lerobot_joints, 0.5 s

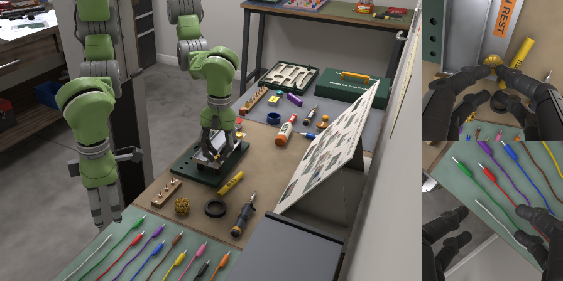R joints 50 -25 69 69 119 149 111, 320 -480 993, 0 0 -100, 75 -66 0, 56, tips 18 -36 147, 18 36 147, -18 36 147, -18 -36 146. L joints -45 11 26 75 130 138 8, 409 -147 956, 2 -7 -100, 97 26 0, 4, tips 19 10 147, 18 -10 147, -18 -10 147, -18 10 147. Torso joints 820. Base. Camera 792 -871 1551, -40 73 -56, 87 49 1
{"right_j1.pos": 49.8, "right_j2.pos": -24.6, "right_j3.pos": 69.1, "right_j4.pos": 68.8, "right_j5.pos": 119.1, "right_j6.pos": 149.2, "right_j7.pos": 110.6, "right_grip.pos": 44, "right_thumb_x.pos": 18.4, "right_thumb_y.pos": -36.0, "right_thumb_z.pos": 146.8, "right_index_x.pos": 18.4, "right_index_y.pos": 35.6, "right_index_z.pos": 146.8, "right_middle_x.pos": -18.4, "right_middle_y.pos": 36.2, "right_middle_z.pos": 146.5, "right_ring_x.pos": -18.4, "right_ring_y.pos": -36.0, "right_ring_z.pos": 146.4, "left_j1.pos": -45.2, "left_j2.pos": 10.8, "left_j3.pos": 25.7, "left_j4.pos": 75.3, "left_j5.pos": 129.7, "left_j6.pos": 138.1, "left_j7.pos": 8.4, "left_grip.pos": 3, "left_thumb_x.pos": 18.7, "left_thumb_y.pos": 10.0, "left_thumb_z.pos": 146.8, "left_index_x.pos": 18.4, "left_index_y.pos": -9.7, "left_index_z.pos": 146.8, "left_middle_x.pos": -18.4, "left_middle_y.pos": -10.1, "left_middle_z.pos": 146.9, "left_ring_x.pos": -18.4, "left_ring_y.pos": 9.6, "left_ring_z.pos": 146.9, "t1.pos": 819.9, "forward.pos": 0.0, "left.pos": 0.0, "turn_left.pos": 0.0}

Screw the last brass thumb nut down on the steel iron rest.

{"right_j1.pos": 49.8, "right_j2.pos": -24.6, "right_j3.pos": 69.0, "right_j4.pos": 68.8, "right_j5.pos": 119.1, "right_j6.pos": 149.2, "right_j7.pos": 110.6, "right_grip.pos": 44, "right_thumb_x.pos": 18.4, "right_thumb_y.pos": -35.4, "right_thumb_z.pos": 146.8, "right_index_x.pos": 18.4, "right_index_y.pos": 35.5, "right_index_z.pos": 146.9, "right_middle_x.pos": -18.4, "right_middle_y.pos": 36.3, "right_middle_z.pos": 146.5, "right_ring_x.pos": -18.4, "right_ring_y.pos": -35.6, "right_ring_z.pos": 147.1, "left_j1.pos": -45.7, "left_j2.pos": 14.1, "left_j3.pos": 18.5, "left_j4.pos": 80.5, "left_j5.pos": 122.4, "left_j6.pos": 140.8, "left_j7.pos": 73.4, "left_grip.pos": 3, "left_thumb_x.pos": 18.1, "left_thumb_y.pos": 9.8, "left_thumb_z.pos": 147.2, "left_index_x.pos": 18.4, "left_index_y.pos": -9.8, "left_index_z.pos": 146.7, "left_middle_x.pos": -18.4, "left_middle_y.pos": -10.0, "left_middle_z.pos": 147.0, "left_ring_x.pos": -18.4, "left_ring_y.pos": 9.5, "left_ring_z.pos": 146.9, "t1.pos": 819.9, "forward.pos": 0.0, "left.pos": 0.0, "turn_left.pos": 0.0}
